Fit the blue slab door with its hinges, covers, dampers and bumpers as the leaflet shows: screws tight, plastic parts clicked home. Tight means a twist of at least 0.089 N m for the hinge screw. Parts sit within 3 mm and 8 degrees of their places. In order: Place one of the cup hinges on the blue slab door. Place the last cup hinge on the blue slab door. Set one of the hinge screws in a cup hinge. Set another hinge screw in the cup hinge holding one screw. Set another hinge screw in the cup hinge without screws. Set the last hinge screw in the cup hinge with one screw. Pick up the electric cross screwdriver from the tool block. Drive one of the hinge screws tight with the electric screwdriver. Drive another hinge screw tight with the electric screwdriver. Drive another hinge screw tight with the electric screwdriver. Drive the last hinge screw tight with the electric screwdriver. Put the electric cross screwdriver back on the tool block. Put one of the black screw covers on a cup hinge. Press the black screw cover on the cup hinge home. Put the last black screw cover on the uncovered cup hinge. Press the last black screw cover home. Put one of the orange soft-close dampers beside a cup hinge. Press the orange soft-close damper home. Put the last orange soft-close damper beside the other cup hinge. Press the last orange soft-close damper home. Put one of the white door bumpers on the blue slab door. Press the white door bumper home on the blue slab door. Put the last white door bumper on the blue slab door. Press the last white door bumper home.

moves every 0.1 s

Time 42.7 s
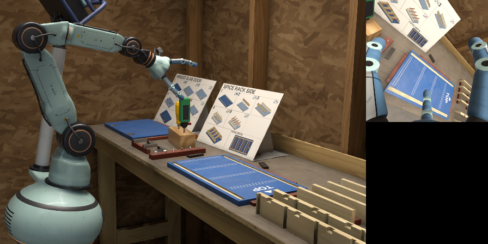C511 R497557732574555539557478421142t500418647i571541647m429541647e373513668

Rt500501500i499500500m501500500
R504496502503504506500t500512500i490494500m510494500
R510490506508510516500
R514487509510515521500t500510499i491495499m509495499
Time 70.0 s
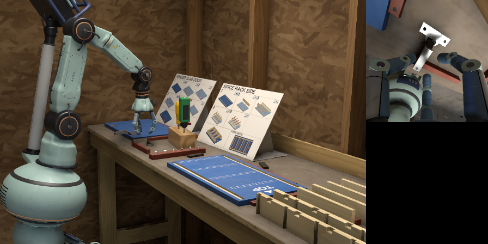C511 R453621801500600500548500412044t500470647i526515647m474515646e396508757

R501523501
R501518500
R500510500
hold
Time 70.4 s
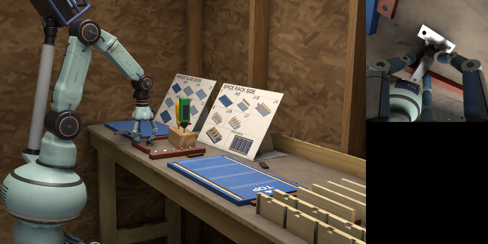C511 R453628801500600500548500412044t500470647i526515647m474515646e400510760

hold
Rt500505500i495497500m504498500
hold
R500501500500501500500t500505500i495497500
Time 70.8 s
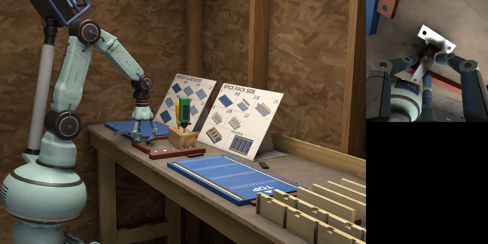C511 R453629801500600500548500412036t500474647i522512647m477513646e400510760

Rt500505500i495497500m504498500
Rt500505500i495497500m504498500
Rt500505500i495497500m504498500
Rt500505500i495497499m504498500
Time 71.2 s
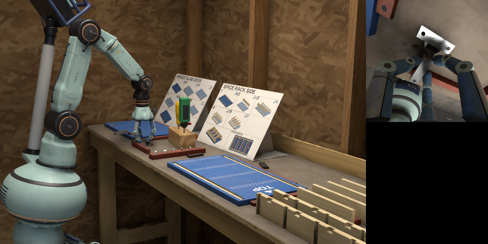C511 R453629801500600500548500412026t500479647i517510647m481511646e400510760

Rt500499500i500500499m504498500
Rm504497500
Rt500502499i499499499m500499500
Rt500508498i493496498m503498498
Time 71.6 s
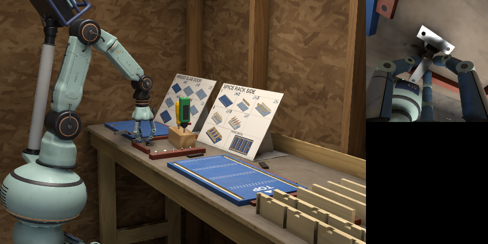C511 R453629801500600500548500412025t500478647i517510646m484510647e400510760

Rt500511496i489493495m507495496
Rt500512495i487491494m510493494
Ri490491494
Ri494491496m506493496
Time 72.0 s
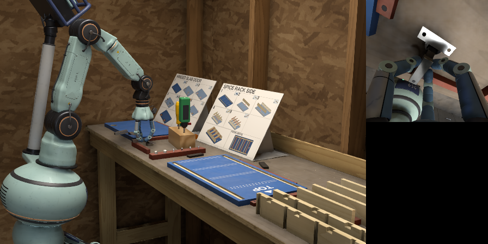C511 R453629801500600500548500412016t500480647i510510644m489509644e400510760

Ri497491497m503493498
R500494500t500508497i501493499m499495500
R500484500i501492499m498495500
R495472506
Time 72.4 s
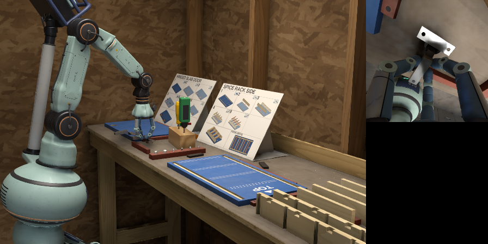C511 R453624801500600500548500412017t500480647i511509645m488509644e398509759

R487462515t500510496
R479461523i494495497m504496498
R474464530i493494496m505495497
R473472535t500512495i492493495m506494496
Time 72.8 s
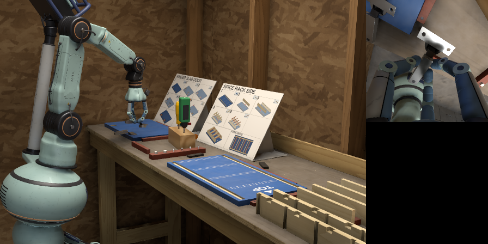C511 R443608813501600500548499412016t500480647i509509645m489509644e392507753

R471480540i494492495
R470489542i495493496
R470494544500499501500i496493497m504494498
R471497545
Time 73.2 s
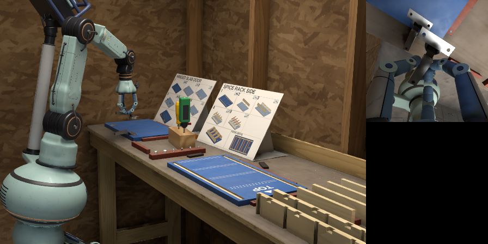C511 R430603831501600499548499413014t500480647i508509644m491509644e395508757

R471499546
R471499546
R471500546i497492497m503494497
R471501546
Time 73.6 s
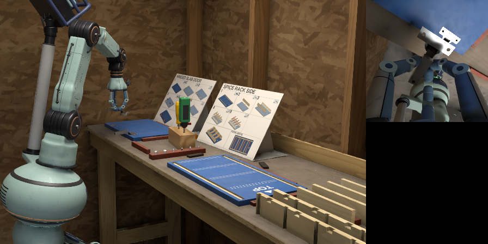C511 R417602851501600499548499413014t500480647i508509644m491509644e398511769

R472502546
R473503546i495493496m504494497
R473505546
R473512544
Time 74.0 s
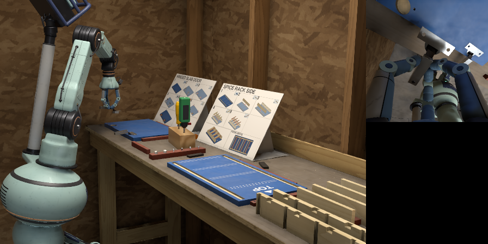C511 R404604871500600499548499413014t500480647i508509644m491509644e397517786

R475521542
R478529538
R481537533
R486532523
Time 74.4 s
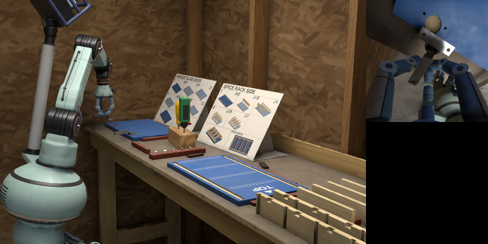C511 R395618887500600498548498413014t500480647i508509644m491509644e394527803

R494515510
hold
hold
R501500500
